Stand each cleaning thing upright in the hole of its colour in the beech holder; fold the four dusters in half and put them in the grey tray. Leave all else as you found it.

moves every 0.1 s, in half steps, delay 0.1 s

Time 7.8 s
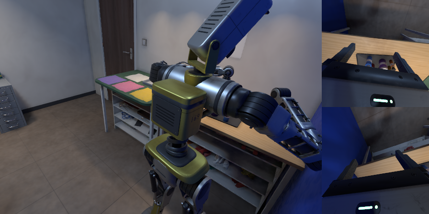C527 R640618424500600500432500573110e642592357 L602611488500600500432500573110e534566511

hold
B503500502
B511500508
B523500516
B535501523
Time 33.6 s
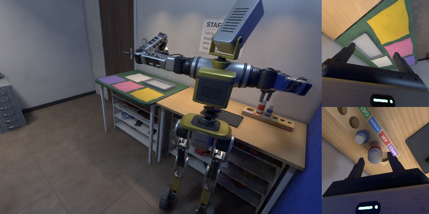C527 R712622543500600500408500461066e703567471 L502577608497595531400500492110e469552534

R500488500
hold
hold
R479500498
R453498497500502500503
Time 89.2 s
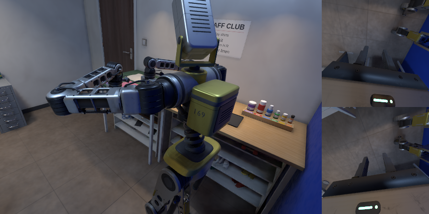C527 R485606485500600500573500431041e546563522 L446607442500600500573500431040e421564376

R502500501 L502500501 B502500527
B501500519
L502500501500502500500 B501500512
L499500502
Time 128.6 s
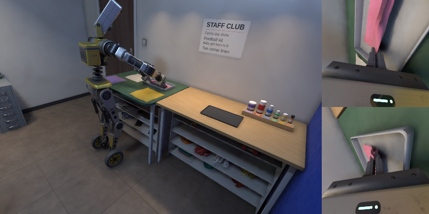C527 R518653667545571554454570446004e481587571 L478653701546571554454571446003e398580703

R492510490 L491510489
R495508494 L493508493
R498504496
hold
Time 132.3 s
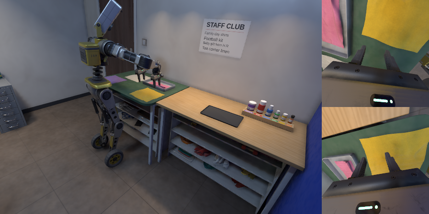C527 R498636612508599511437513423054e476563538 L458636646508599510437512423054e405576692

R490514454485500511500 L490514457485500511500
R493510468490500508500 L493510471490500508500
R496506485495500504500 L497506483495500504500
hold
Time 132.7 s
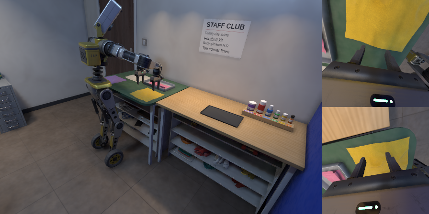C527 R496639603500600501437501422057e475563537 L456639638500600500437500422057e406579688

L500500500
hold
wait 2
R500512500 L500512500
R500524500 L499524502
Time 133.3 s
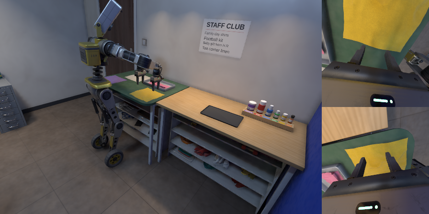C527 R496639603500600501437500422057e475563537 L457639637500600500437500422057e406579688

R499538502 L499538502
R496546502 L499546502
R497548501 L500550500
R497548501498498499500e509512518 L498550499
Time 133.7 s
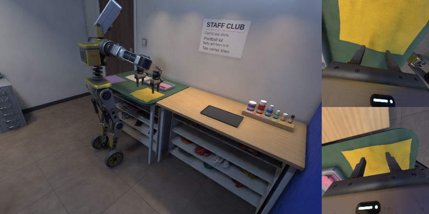C527 R496648603500600500437500422057e476566540 L456648638500600500437500422057e404583687

R499544502 L500544500
R501536503 L500538500
R498530499 L500528500
R498520499 L500518500
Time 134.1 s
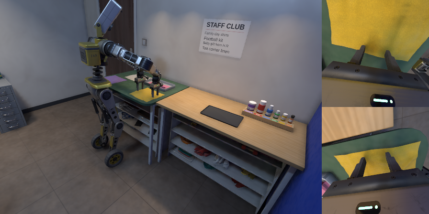C527 R495657603500600500438500422057e478569543 L456657638500600500437500422057e404587684

L499510502
R499502502
L500500500
hold
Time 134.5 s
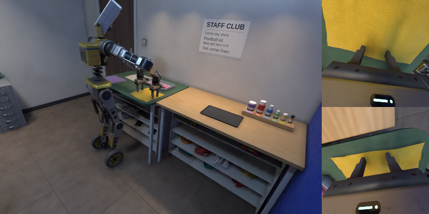C527 R495659604500600500438500422057e478569543 L456659638500600500437500422057e403588684

hold
R501502498 L500502500
R501506498 L500506500
R500508500 L500508500
R500508500 L500508500
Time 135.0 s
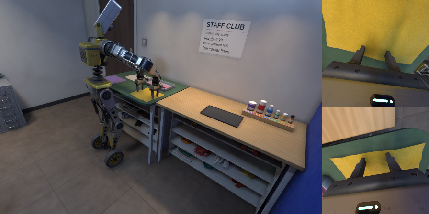C527 R495660603500600500438500422057e478569543 L456660638500600500437500422057e403588684

R500508500500500500497 L500508500500500500497
R500508500500500500509 L500508500500500500509
hold
hold
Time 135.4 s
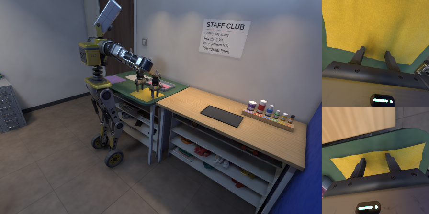C527 R495660603501600500438500422056e478570543 L456660638500600500437500422056e403588684

R498506499
L500506500
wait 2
R500506500501500503493 L500506500500498500494
hold
R498506499500500500500 L500508500500500500500
R498508499
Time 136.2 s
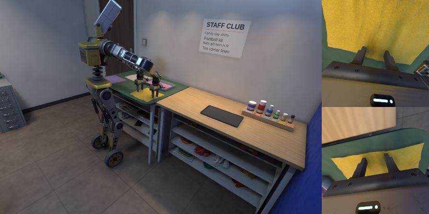C527 R495660604500600500438500422050e478570543 L456660638500600500437500422051e403588684

R498508499500500500494 L500506500500500500493
hold
hold
hold
R500506500499500502493 L501506503500500500493
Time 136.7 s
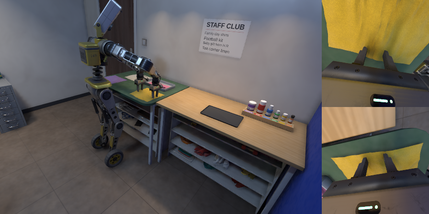C527 R495660603501600500438500422044e478570543 L456660638500600500437500422044e403588684

hold
R500508500
hold
R500508500500500500494 L501508503500500500493
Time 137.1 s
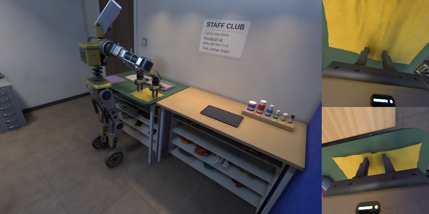C527 R495660604500600499438500422038e478570543 L456660638500600500437500422038e403588684

hold
hold
hold
R498508499502500501492 L501506503500498500493
hold
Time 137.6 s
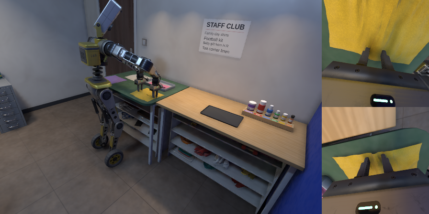C527 R495660604501600500438500422026e478570543 L456660638500600500437500422026e403588684

hold
R500502500 L500500500
hold
R502502501
hold
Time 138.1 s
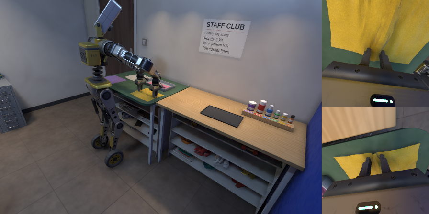C527 R495660604500600500438500422025e478570543 L456660638500600500438500422025e403588684

hold
hold
L500504500
R500504500
R500506500 L500506500
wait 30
R500508500
R500506500
hold
hold
hold
hold
hold
hold
hold
hold
hold
hold
hold
hold
hold
hold
hold
hold
hold
hold
R500506500500500500494 L500508500500500500493
hold
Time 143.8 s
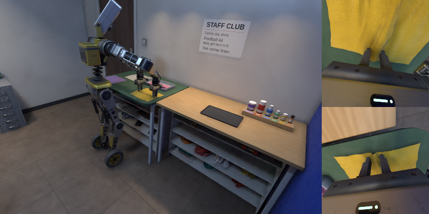C527 R495660604500600500438500422020e478570543 L456660638501600500438500422022e403588684

L502506501
L502506501
R500506500500500500492 L502506501500500500493
hold
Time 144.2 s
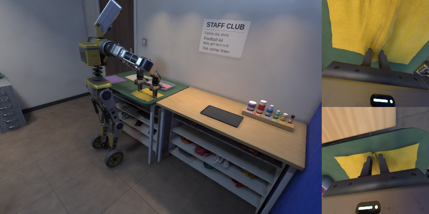C527 R495660604501600500438500422013e478570543 L456660638500600500438500422013e403588684

R500506500500500500487 L500506500500500500487
hold
hold
hold
R502494501502504501500 L500494500499504502500
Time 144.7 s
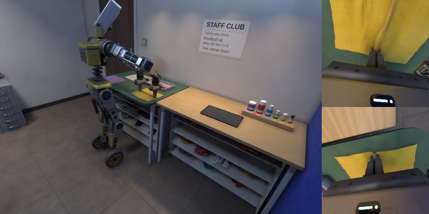C527 R495660604501600500438500422003e478570543 L456660638501600500438501422003e403588684

R502478501502508501500 L500478500499508502500
R502458501 L500458500
R500444500 L498444499
R500432500 L498434499
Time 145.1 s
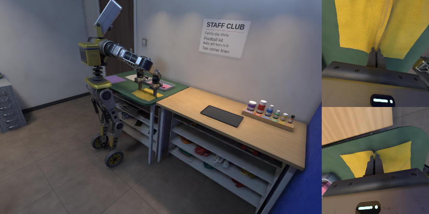C527 R495652604501600501435501424003e477567541 L456652637500600500435500424003e404584686

R502426501499498502500 L500426500500498500500
R503424499 L498422499
R503424502500498500500 L499422502
R504424508 L503424507502498501500
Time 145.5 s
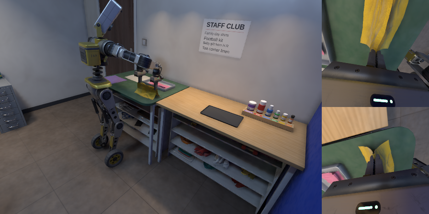C527 R496635604500600501436501423003e475562537 L456635637501600500436500423003e406577690

R509428518503498499500 L508428517503498499500
R518440537508498496500 L515442535506498495500
R526456554510498492500 L524458553510500492500
R531474567512500489500 L531476567514500490500
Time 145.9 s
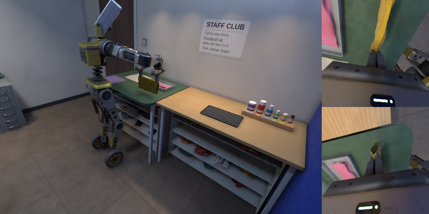C527 R499622612503600505437506423003e477561540 L459622644504600504437506423003e407569694

R534488574513500487500 L534488574515500489500
R534496574513500487500e522506542 L534496574515500489500
R534496574515502489500e520510542 L533498576515500489500
R534496574516502487500e517514543 L535496577515500489500
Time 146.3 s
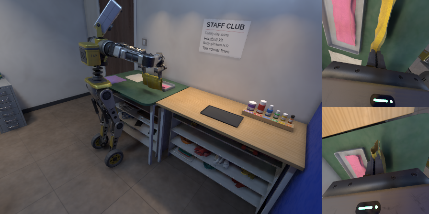C527 R507619628512598516438520424003e482563549 L467620661512598515438520424003e405565699

R534498574515500489500e516514545 L536496575513500487500
R534496574515500489500e515512546 L534496574513500487500
R534496574516500487500e513510545 L534496574515502489500
R534496574515502486500 L534496574515502489500
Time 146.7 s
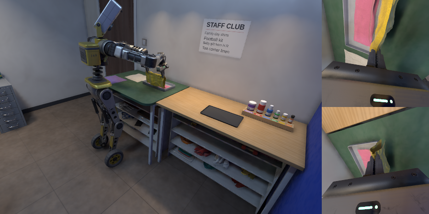C527 R515619644521594526440533427003e486566560 L475619677521594525440533427003e403563703

R534496574513502487500 L534498574515500489500
R534494574515500489500 L536496575515500489500
R533494573515500489500 L536496575513500487500
R534496571516500487500 L534496574515500486500
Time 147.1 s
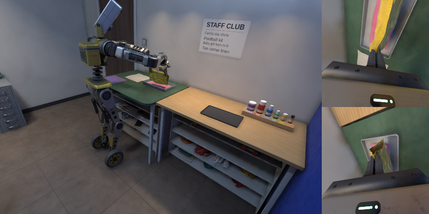C527 R522618660529589536443546432003e487569571 L483618694529589535443546432003e402561705

R534496574516500487500 L533496576516500487500
R534496574513502487500 L534496574515502489500
R534496571513502487500 L534496574515502489500
R530500566513500487500 L530502566512500489500
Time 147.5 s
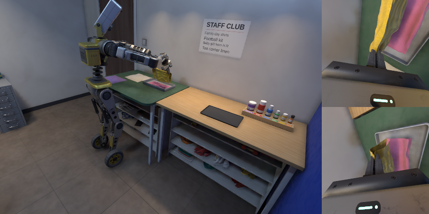C527 R530617677537581545447558438003e487571583 L490617710537581544447558438003e401562705

R527508557512500489500 L526508554512500489500
R520518538510500492500 L520518538510500492500
R513528521507500493500 L513528521506500495500
R506528509505500496500 L506528509505500496500
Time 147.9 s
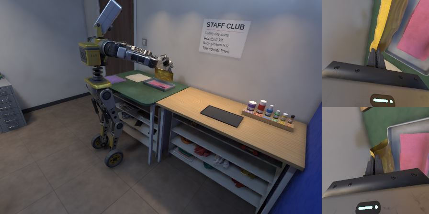C527 R534621686542575550452566442003e486575590 L495621719542576550451565442003e402565703

R504520505504500498500 L504520505
R502510501 L502510501501500498500
L500504500
hold
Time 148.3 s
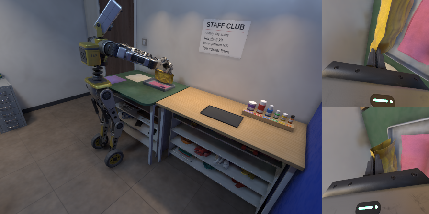C527 R535623686543574552452567443003e485576591 L495624720543575551452567443003e402566702

hold
hold
hold
hold
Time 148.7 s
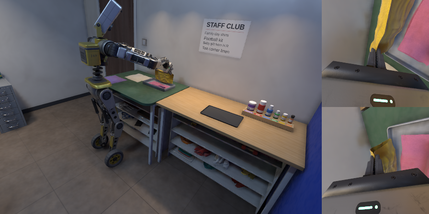C527 R535623686543574552452567443003e485576591 L495624720543575551452567443003e402566702

hold
hold
hold
hold
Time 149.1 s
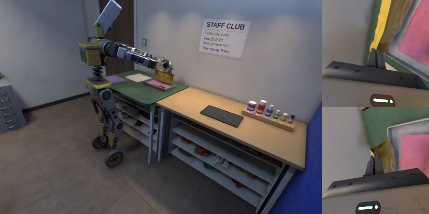C527 R535623686543574552452567443003e485576591 L495624720543575551452567443003e402566702

hold
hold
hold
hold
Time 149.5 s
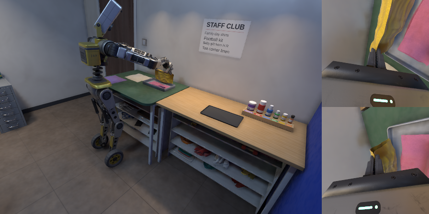C527 R535623686543574552452567443003e485576591 L495624720543575551452567443003e402566702

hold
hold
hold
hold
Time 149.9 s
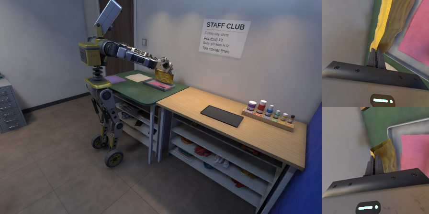C527 R535623686543574552452567443003e485576591 L495624720543575551452567443003e402566702

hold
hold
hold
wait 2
R497506498498502499500 L498504496
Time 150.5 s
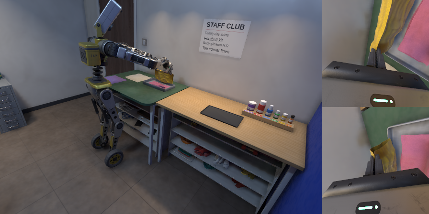C527 R535623686543574552452567443003e485576591 L495624720543575551452567443003e402566702

R495514494 L495510494501500498500
R491520492501502498500 L491516492
R491522489 L489520488501500498500
R487526484501500498500 L487526484
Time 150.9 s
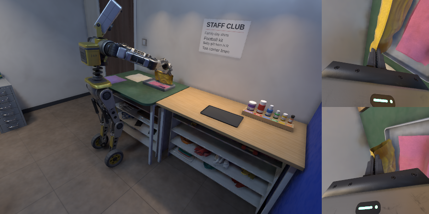C527 R533627684544574551452567444003e485578589 L494627718544574551452567443003e401568703

R485528483e500504476 L484530482503500499500
R485528480503500499500e500506476 L482530480503500499500
R483528479 L482528480501500498500
R483528479 L483526479
